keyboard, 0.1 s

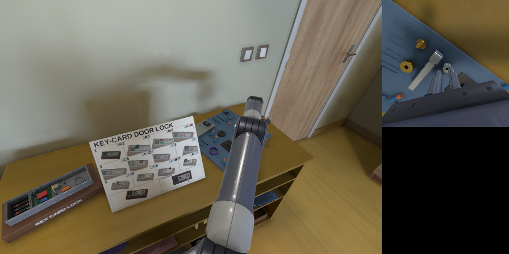R 299 685 730, -1 100 0, -1 0 -100, 18. Base. Camera 734, 0 64 77, 100 0 0

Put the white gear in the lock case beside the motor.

-
